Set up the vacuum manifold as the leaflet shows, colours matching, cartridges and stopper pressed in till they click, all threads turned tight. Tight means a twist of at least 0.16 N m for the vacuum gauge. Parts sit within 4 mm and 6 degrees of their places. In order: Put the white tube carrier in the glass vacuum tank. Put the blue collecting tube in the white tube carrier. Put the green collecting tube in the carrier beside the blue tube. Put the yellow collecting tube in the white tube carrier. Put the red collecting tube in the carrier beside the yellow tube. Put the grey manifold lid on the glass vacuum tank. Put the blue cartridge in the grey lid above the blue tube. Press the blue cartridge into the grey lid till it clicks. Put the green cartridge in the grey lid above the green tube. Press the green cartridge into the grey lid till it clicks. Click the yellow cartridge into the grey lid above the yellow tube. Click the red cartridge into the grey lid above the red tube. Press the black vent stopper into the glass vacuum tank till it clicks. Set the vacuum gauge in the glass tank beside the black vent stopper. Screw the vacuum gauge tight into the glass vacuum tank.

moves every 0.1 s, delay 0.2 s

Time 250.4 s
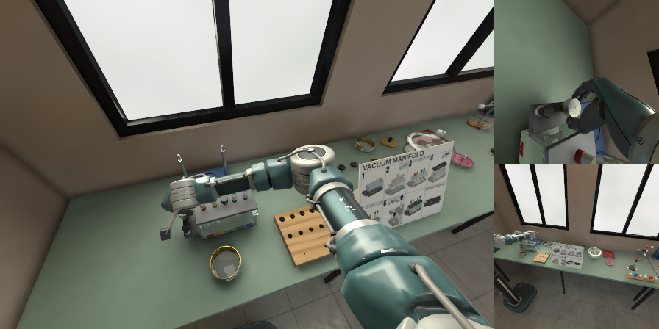C546 R442647340515596524405508530038t515521624i524574625m506573625r490540566l478539560e538578328 E488546

R497501500500553499500t501511498i499494499l501501497
R497501502500561499500t501513498i499492499m500493499r500500497e454517488
R498500502500563499500m500494499r500500497l500500498
R499500503500562498500t503514497l500500498
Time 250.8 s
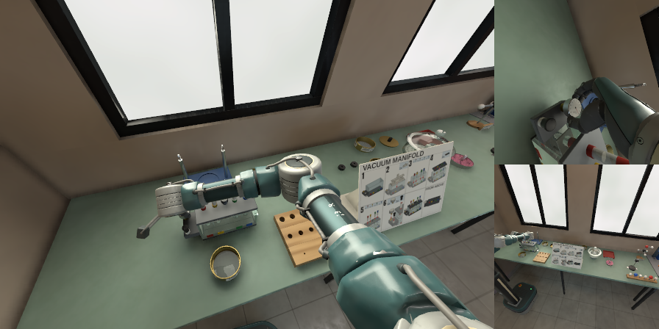C546 R442647341526596509441508580035t514522624i523573625m506571624r490540563l479540557e526585325 E488546

R500500502501553498500t503513497i500495499m500496499r500500497l500500498
R500500501501542498500t502509498i500497499m500498499
R500500500501527499500t501504500i500499500m500499500r500501500l501500500
R500500500500513500500t500500501i500501500m500501500r500500502l500500501
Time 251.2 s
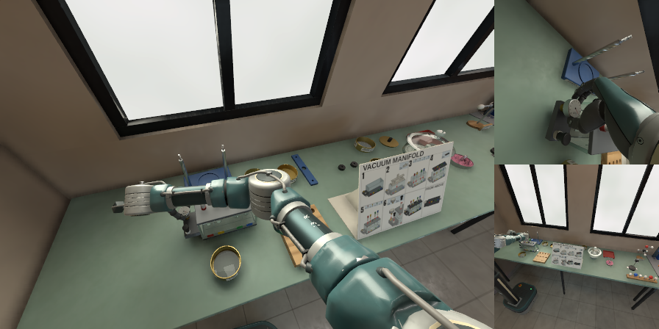C546 R442647341526596489510508599035t514521624i524572625m506570624r490540559l479540554e510590318 E488546

R500500499500491500500t500499500i500501500m500501500e506495505
R499500498500471500500t501499500i500502500m500502500l500500501
R500499497500453501500t501498499i500503500m500502500
R501499496500443501500t500495500i500505500m500505500e544487519
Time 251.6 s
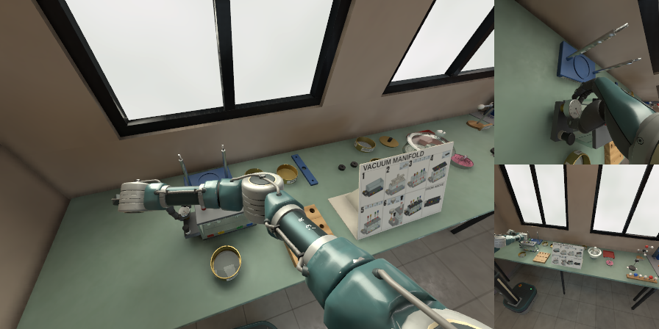C546 R442647341527596491503508600038t513519625i524573625m506572625r490540561l479540556e512589319 E488546

R502499496500438501500t501496500r500500502l500500502e549484518
R501499496500438501500t501503500i500498500m500498501r500500505l500499504e548482515
R501499497500444502500t501506500i500495500e542483511
R501498498500454502500
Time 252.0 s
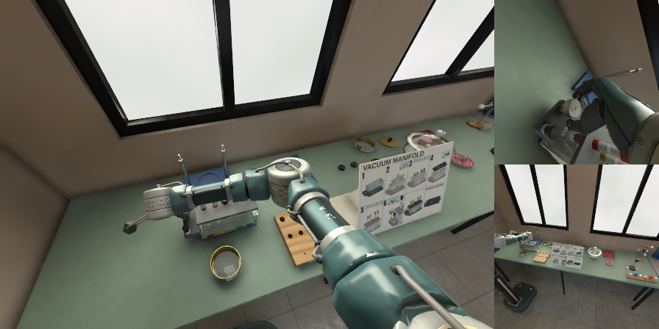C546 R442647340525596514428509569046t514516624i524577625m506576625r490540563l479540558e529583325 E488546

R501499498500470501500t500502500i500499500m500499500
R500499498500486501500t501506499i500498500m500498499r500500499l500500499
R499500499499512500500t501511498i499495499m500495498r500500497l501500497
R498500500499536499500t501513497i499493499m500493498e477512495
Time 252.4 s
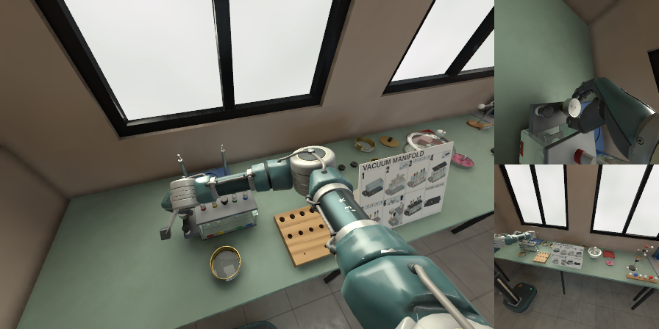C546 R442647340516596524405508530037t515521624i524575625m506573626r490540566l479539560e538579327 E488546

R497501501500553499500r500500497
R497500502501561499500t501513497i499492499m500493498r500500497l501500497
R498500502501563499500e450517484
R499500502500562499500i499494499m500495499r500500497
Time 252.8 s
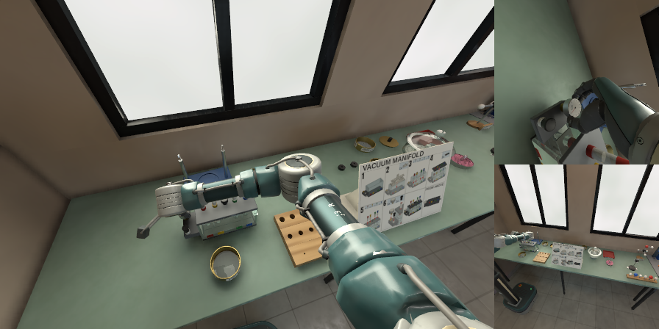C546 R442647341526596509441508580034t514522624i524573625m506571625r491540562l479539556e526586324 E488546

R500500502500553499500t502512498i499495499r499500497l500500498
R500500501500542498500t502510498i500497499m500497499r500500498
R500500500501527498500t501504500i500499500m500499500r500500501l500500499
R500500500501515499500t501500500i500501500m500501500l500500501
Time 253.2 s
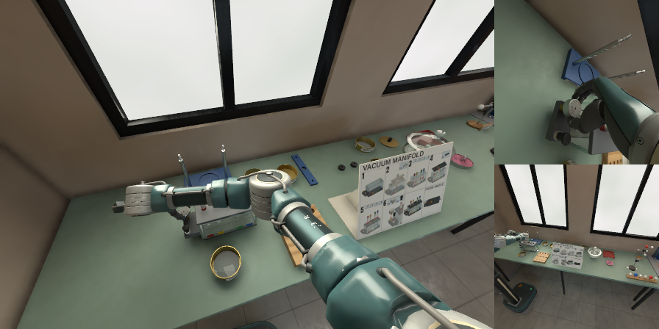C546 R442647341526596489511509599035t514521624i524572625m506570625r490540559l479539553e510591318 E488546

R500500500500506500500t501499500i500501500m500501500
R500500499t501499500i500502500m500502500
Rt501498500i500503500m500503500
Rt500496500i500504500m500504500
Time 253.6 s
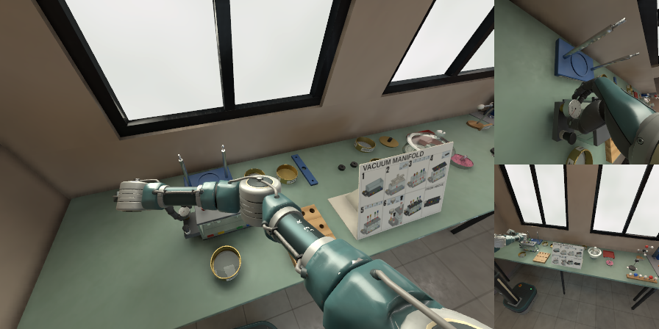C546 R442647341525596486524509597039t514519624i524574625m506572625r491540561l479539554e507591316 E488546

hold
Rt501498500m500503500r500500502l500500502
Rt501499500m500502500r500501503l500500504
R500499499500487500500m500502500r499501503e509495507
R499499498500470501500r500500502l500500502
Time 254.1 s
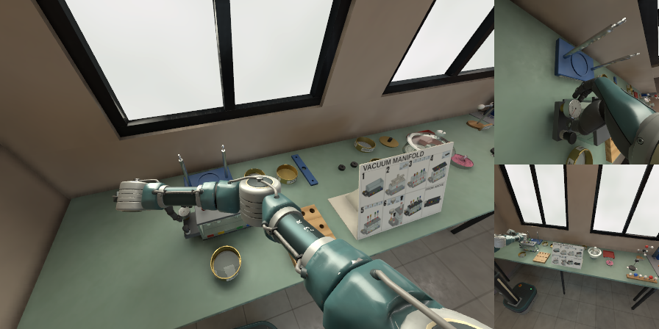C546 R442647341525596486524508597046t514516624i524577625m506577625r491540562l479539556e507591316 E488546

R500499498501453501500r500500502l500500502
R501500496500444501500i500501500r500500502e544487519
R502500496500439501500e548482519
R502499496500437501500t501502500i500499500m500499500e549481516
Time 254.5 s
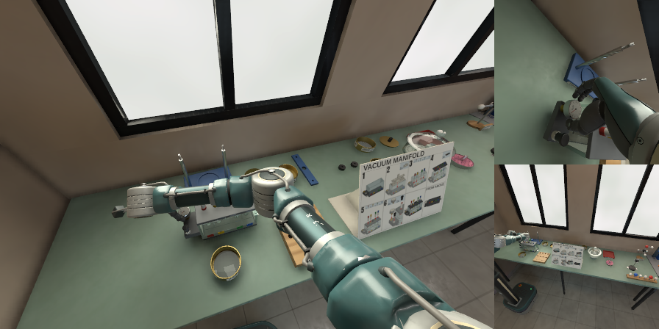C546 R442647341529596502467508594047t514516624i524578625m506578625r490540565l478539559e520587322 E488546

R501499496500443501500t501505500i500495500m500495500e543483511
R501499497500452502500e533484508
R500499499500468502500t500505500i500496500m500495500
R500499499500484501500t500501500i499500500m500501500
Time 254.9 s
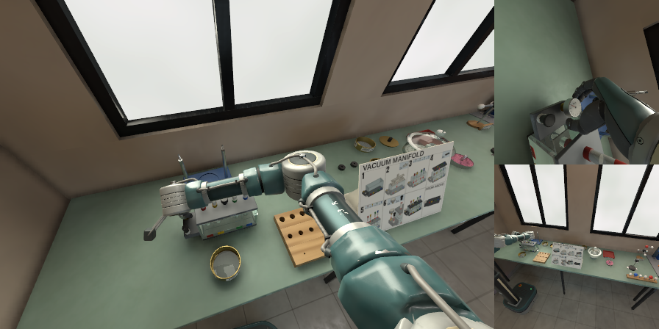C546 R442647340519596522410508542040t515519624i524575625m506574625r490541566l478539560e536580327 E488546

R499500499499510500500t500505499i499498500m500499499r500500499l501500499
R498501500499535499500t501510498i499495499m500497499r500500497l501500497
R497501501500552499500t501512497i500494499m500495498e464519491
R497500502501560499500t501510498i500494499m500495499r500500497
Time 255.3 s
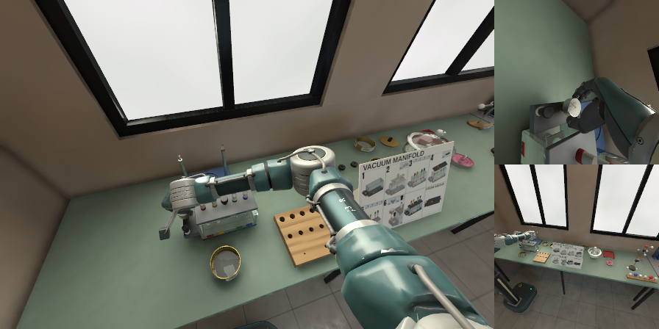C546 R442647340520596519413508549036t515522624i523575625m506573625r490541565l479539559e535581327 E488546

R498500503501562499500t501513498i499492499m500494499r500500497l501500497
R499500503500562499500i499493499e450514482
R500500502500554498500t502514497r500500497
R500500501500543498500t502512497i500496499m500497499l500500498
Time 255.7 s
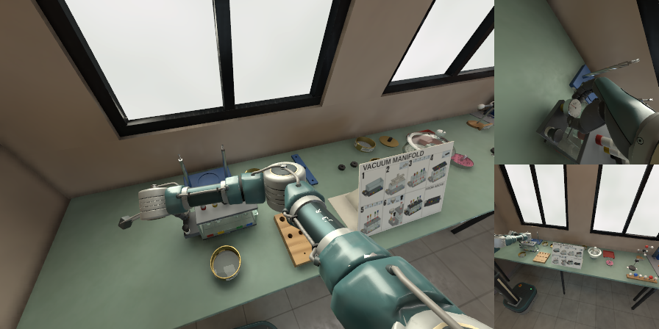C546 R442647341528596498479508597035t514522624i524572625m506571624r490540561l479539555e517589321 E488546

R500500500500528499500t501505499i500498500m500499500r500500499l500500499e477501490
R500500500501514500500t501500500i500501500m500501500r500500501l500500501
R500499499501493500500t500499500i500501500m500501500
R500499498500472500500t501498500i500502500m500502500e519491512
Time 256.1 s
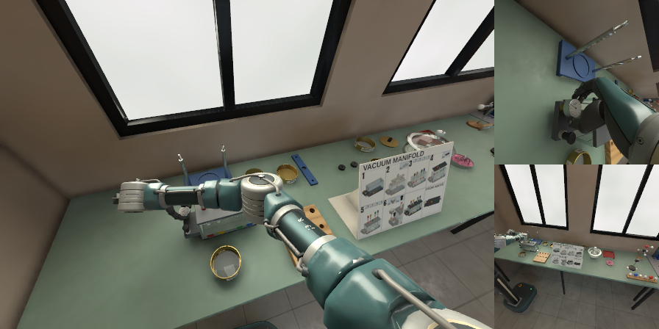C546 R442647341525596486522508597036t513521624i524573625m506572625r491540560l479539554e508590317 E488546

R500499498500454500500t500498500i500503500m500502500r500500501
R501499497500443501500t500496500i500504500m500504500
R501500496500438501500i500502500e548485518
R501499496500437501500t501502500i500499500m500499500r499500505l500500505e548481516
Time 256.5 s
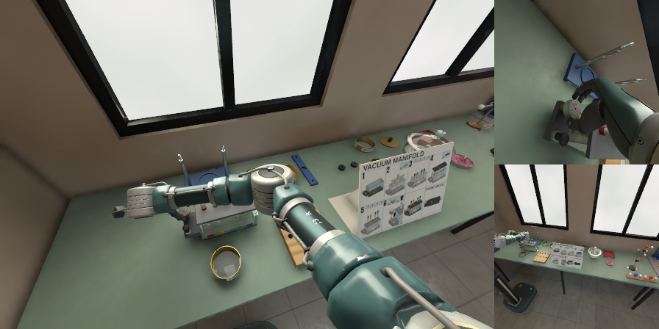C546 R442647341529596502467508594042t514518624i524576625m507574625r491540561l479539555e520586322 E488546

R501499496500443501500t501505500i500496500m500496500e542480512
R501498497500452502500
R501499498500468501500t501501500i500500501m500501500l500500501
R500499499500484501500t501504499i500499500m500499500r500500499l500500499
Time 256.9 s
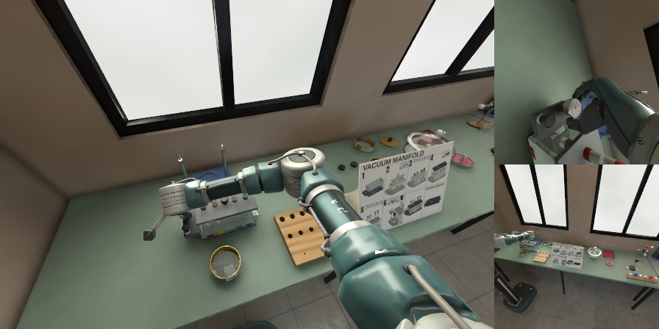C546 R442647340519596522410508542038t515520624i524574625m506573625r490540566l479539560e535579327 E488546

R499500499499510500500t501510498i499496499m500497499r500500497l501500497
R498500501499534500500t501513498i499493499m500494499
R497500501500552499500r500500497l501501497e465517492
R497500502500560499500t501513498i499492499m500494499r500500497l501500497
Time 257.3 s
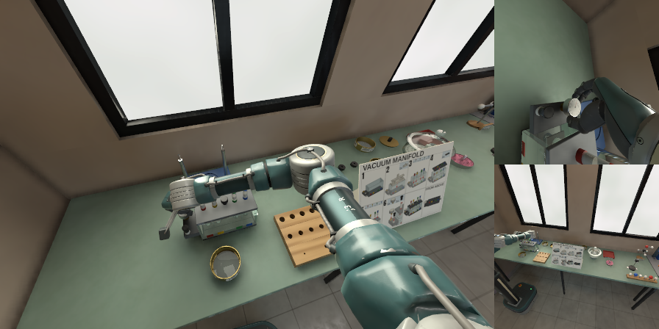C546 R442647340520596520413508548035t515523624i524574625m507572625r490540564l479539557e535580327 E488546

R497500502501563499500
R499500502501562499500i499494499r500500497l500500498e451515482
R500500502501554498500t503512497i500496499m500497499r500501497l500500498
R500500502500543498500t503509499i500497500m500498500r500500498
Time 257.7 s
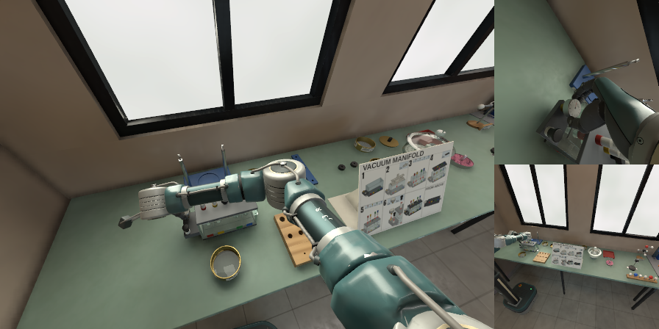C546 R442647341528596498478508597034t513522624i524572625m507571625r490540560l479539555e517587322 E488546

R500500501500529499500t501504500i500499500m500499500r500500501l501500500
R500500500500516500500t500501500i500501500m500501500l500500501
R500500500500507500500t500499500
Rt501499500i500502500m500502500l500500501
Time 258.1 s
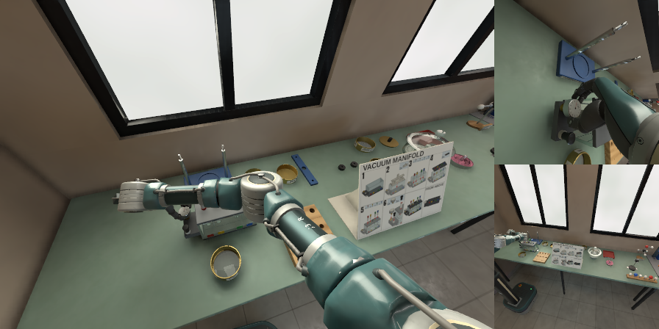C546 R442647341525596486522509597036t513520625i524573625m507572625r490540560l479540554e508590317 E488546

Rt501498500i500503500m500503500
Rt501496500i500505500m500505500r500500501
Rt501495499i500503500r500500502l500500502
Rt501497500i500502500m500503500r500501503
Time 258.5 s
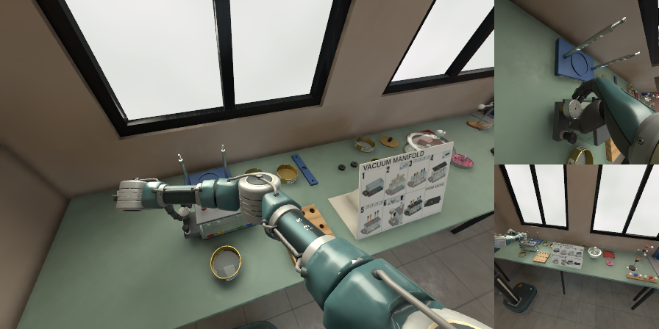C546 R442647341524596485524509597042t514518625i524576625m507575625r490540561l478539555e507590316 E488546

Rr500501503
R500500498501489500500r500500502l501500502
R500500498501473500500r500500502
R500499497500456500500r500500502e532491516
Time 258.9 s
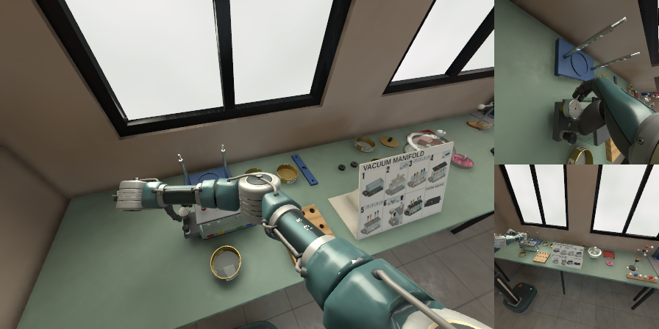C546 R442647341525596487519508598048t514515625i524578625m507578625r490541564l478539557e508590317 E488546

R500499497500445501500r500500502l500500502e541485520
R501499496500439501500
R502499496500438501500t501501500e549482516
R502499496500442501500t501506500i500495500m500496500e544481512
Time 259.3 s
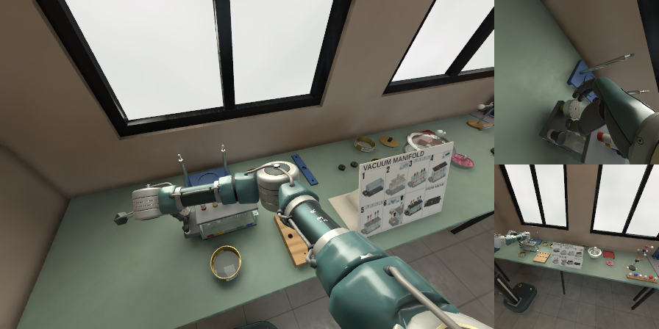C546 R442647341528596507451508587048t514515625i524578625m507578625r490540566l479539559e523585324 E488546

R501499497500450501500e535482509
R500499498499465501500i500495500m500496500
R499499499499481501500t500501499i499500500m500501500
R499500499499504501500t500505499i499498500m500499500r500500499l500500499
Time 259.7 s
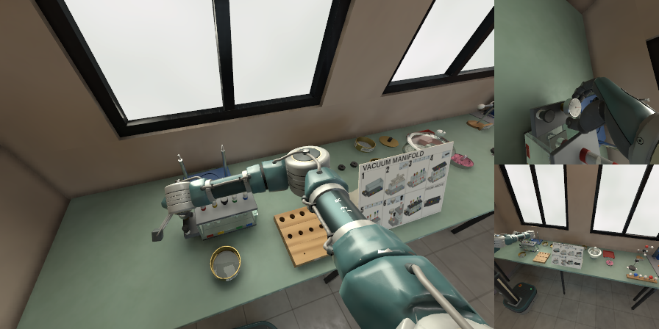C546 R442647340517596524407508535039t515520625i524575625m507574625r490540566l479539560e537578328 E488546

R499500500500530500500t500510498i499496499m500497499r500500497l501500497
R498500500500549499500e468517492
R497500501500559499500i500494499m500497499r500500497
R497500502500562499500t502509498i499494499m499497499r500500497l501500498e451517485
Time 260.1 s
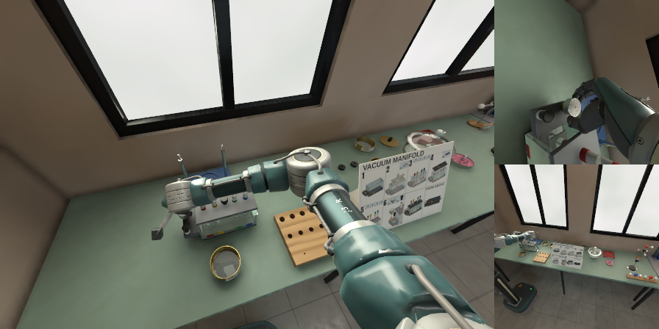C546 R442647340523596516421508561035t514523624i524574625m507573624r490540564l479539557e532582326 E488546

R498500503501563499500t503511498i499494499l500500498
R499500502501556498500t504514497i499492499m500495499r500500497l500500498
R500500501501545498500t503514498i500494500m500496500l500500498
R500500501500531499500t502507499i500497500m500499500r500500499l500500499e475503489
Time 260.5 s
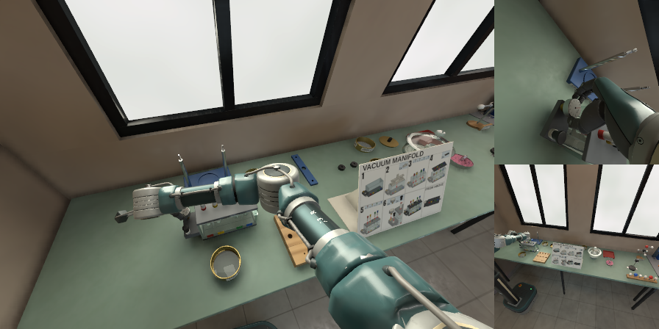C546 R442648341527596494493509599035t514522624i523573625m506571624r490540561l479539555e514589320 E488546

R500500500500518500500t500499500i500501500m500501500r500500501l500500501
R499500500500498500500m500502500
R499500499501476500500t500498500i500502500m500502500
R499499498501458500500t501498500i500503500m500503500r500500501e530492515
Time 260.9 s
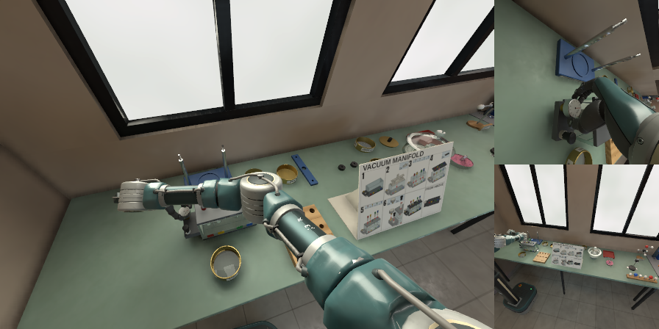C546 R442647341525596487519509598037t513520624i524574625m506572624r491540561l479539555e509590317 E488546

R501499497500446501500t500498500i500504500m500503500
R501499496500439501500t500498500i500502500e548483519
R502499496500437501500t501501500i500499500m500501501r500500502l500500502e549480517
R502499496500442501500t501504500i500495500m500496501r499500504l500500504e544480513
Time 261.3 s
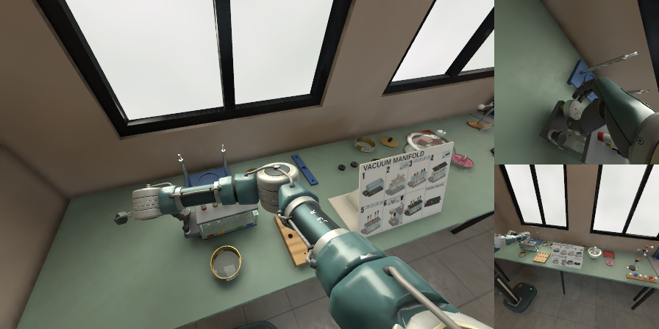C546 R442647341528596507451508587043t514518624i524577625m506575624r491540562l479539555e523585324 E488546

R502499497500450501500m500496501e535483509
R500498498500464501500t501504500i500499500m500499500
R499498498499480501500t501507499i500497499m500499499r500501499l501500499
R499500498499504501500t501512498i499494499m500497498r500500497l501500497
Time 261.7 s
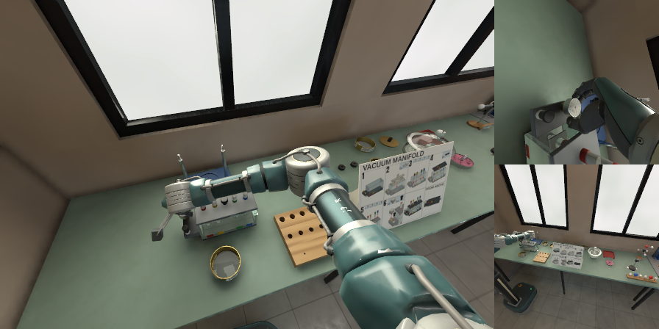C546 R442647340517596524407508535037t515521624i524575626m506573626r490540565l478539559e537578328 E488546

R498500500500530500500t501513497m500495498
R497500501500549499500t501513498i499492499m500494499r500500497l501500497e468517492
R497500502500559499500r500500497
R498500503500562499500t502513497l500500498
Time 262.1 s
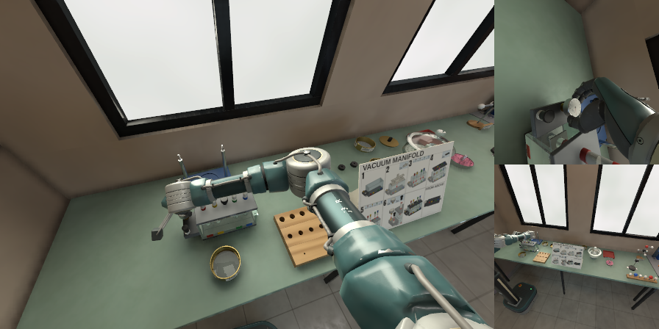C546 R442647340523596516421508561034t514523624i524574625m506572624r490540562l479539556e532582326 E488546

R499501503500563499500t502513497i499494499m500496499r500501497l500500498e450516482
R500500502501556498500t502511498i499496500m500498500l500500498
R500500501501546498500t502508499i500498500m500499500r500500498
R500500500500531499500t501504500i500499500m500499500r500499500
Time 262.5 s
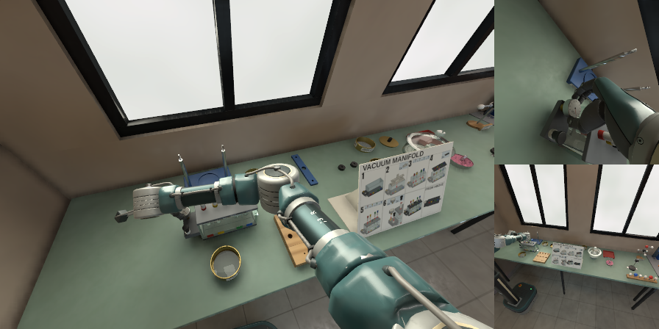C546 R442647341527596494493508599035t514522624i524572625m506571625r490541559l479540554e514588320 E488546

R501500500500518499500t501500500i500500499m500499500r500499501l500500501
R500500500500508499500t500499500i500501500m500501500
R500500499t501499500i500502500m500502500
R500500499t501498500i500502500m500503500
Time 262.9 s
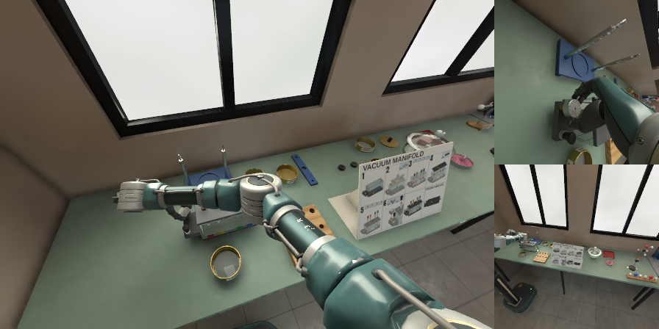C546 R442647341525596486524508597037t513520625i524573625m506571625r490540559l478539554e507590316 E488546

Rt501497500i500503500m500503500
Rt501496500i500504500m500504500r500500502l500500502
Ri500503500m500504500l500500503
hold
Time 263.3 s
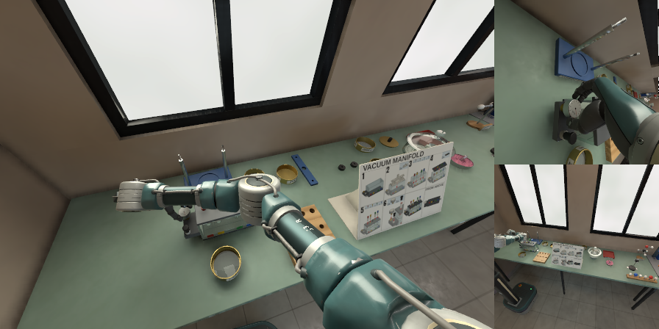C546 R442647341525596486524508597043t514517625i524576625m506575625r490540560l478539554e507590316 E488546

R500499499500493501500r500500502l500500503
R500500498500477501500r500500502l501500502e517495510
R500500497500460501500r500500502
R500500496500447501500r500500502l501500501e539488519
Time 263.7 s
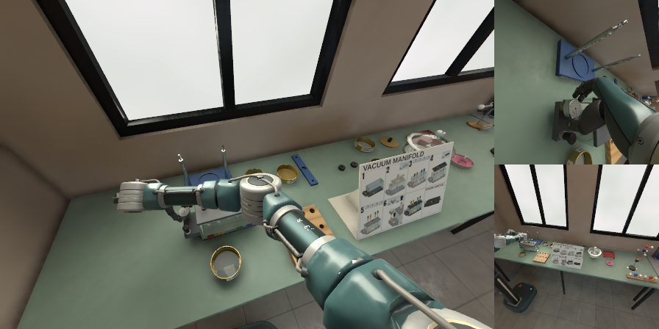C546 R442647341526596489511508599047t515515625i524578625m506578625r490540563l478539558e510590318 E488546

R501500496500440501500r500500502l500500501e546485519
R502500496500437501500e549482517
R502499496500441501500t500506500i500495500m500495500r500501501e545482513
R501499497500449502500t500511500i500490500m500490500e536483509
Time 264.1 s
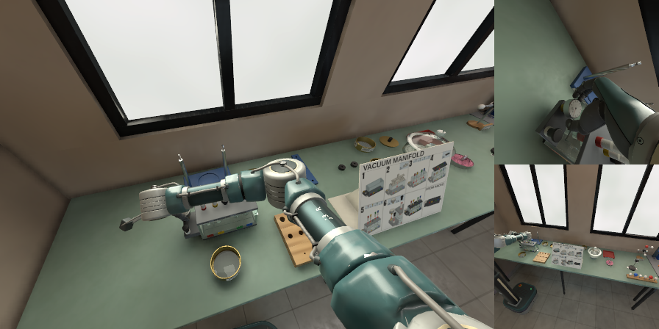C546 R442648340527596511436509576047t515515625i524578625m506578625r490540565l478539559e527584325 E488546

R500499498500461502500t501507499i499497500m500498500
R500500499500477501500t501514497i499494499m500495498r500500498l501500498
R499500499500490501500t502523493i498489497m500491496r500500497
Rt501526492i499486497m500488496l501500497
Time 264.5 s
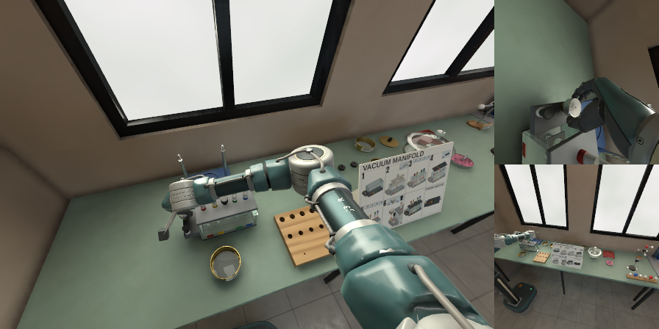C546 R442648340516596524405508530036t516522624i523575625m506573625r490540565l479539559e538578328 E488546

R498499499500506500500t501528491i499484496m500487496r500500497
R498500499500521499500r500500497l500500498
R497500500500534499500l500500498
R498500501500539499500i498485497r500500497l500500498e474513494
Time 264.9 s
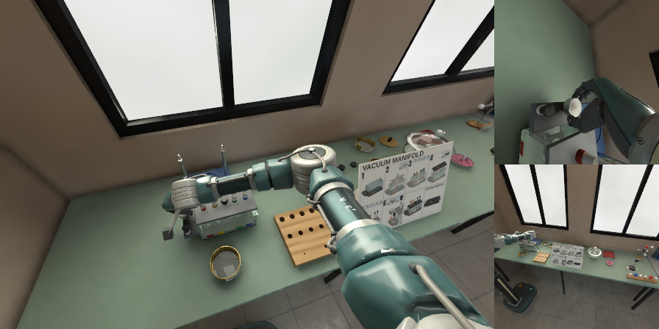C546 R442648340518596522408508539033t514524624i524573625m506571624r490540561l479539556e536580327 E488546

R498500501500540499500
R498500501500540499500r500501497l500501498
R499500501500536499500
R499500501500527499500e478505493
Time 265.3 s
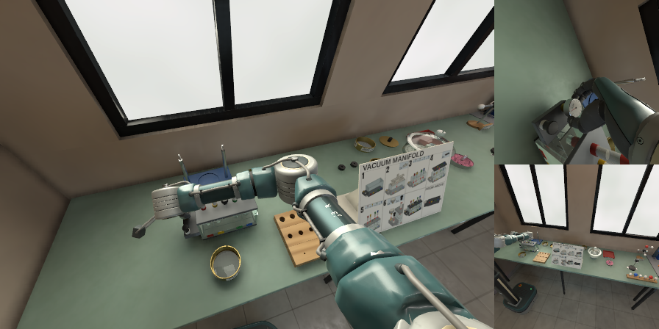C546 R442648341526596509442508581033t513523624i524572625m506571624r491540559l479540554e526585324 E488546

R499500500500519499500t505529491r499501499l500501498
R500500500500515499500
R500500500500515499500
R500500500500515499500t505529490r500501499l500501499
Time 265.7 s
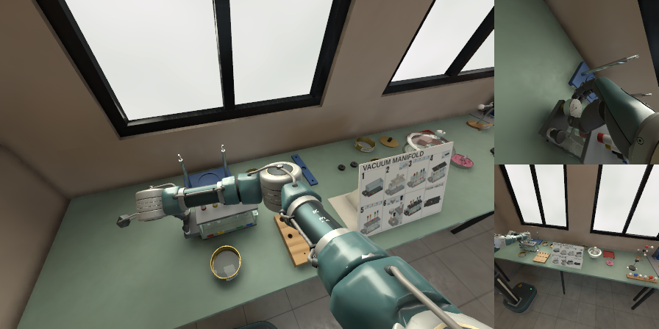C546 R442648341528596501470508595033t514523624i524572625m506571624r490542557l478541551e519587322 E488546

R499500500500515500500
R500500500500515500500
R500500500500515500500
R500500501500515499500
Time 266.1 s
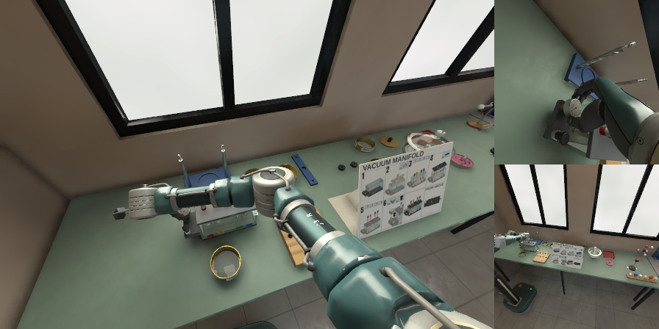C546 R442648341528596495491508599033t514523624i524572625m506570624r490542556l478542551e514589320 E488546

R500500501500515499500
R500500500500514499500e488499496
R500500500500514500500
R500500501500515500500
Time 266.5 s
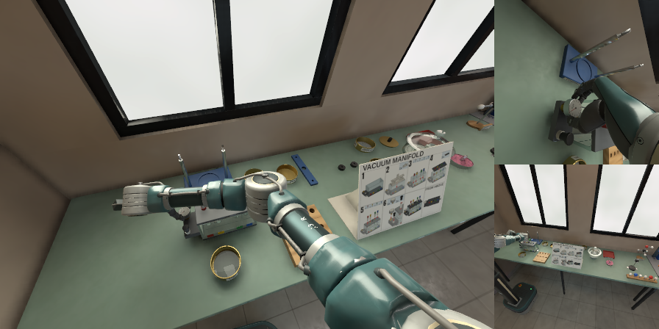C546 R442648341526596489511508599033t515523624i524572625m506570624r490542556l478542551e510590318 E488546

R500500501500514500500
R500500500500511500500e491497497
R500500500500507500500
hold
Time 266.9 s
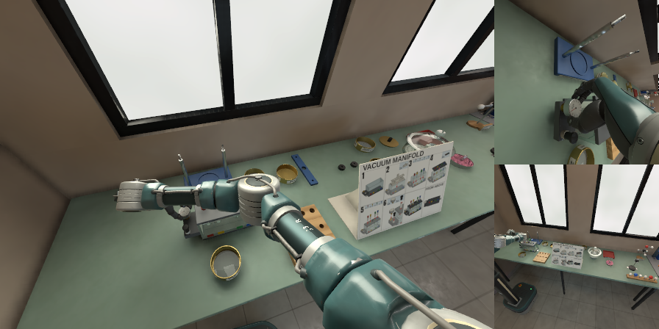C546 R442648341524596485530508595033t514523624i524572625m506570624r490542556l478542551e506590316 E488546

hold
R500499500t504524493i499489498m500492498r500501500
Rt501509498i499496499m500497499
Rt500499500i500501500m500501500r500499500
R500499500t500499500i500501500r500499500
Rt500499500i500502500m500502500
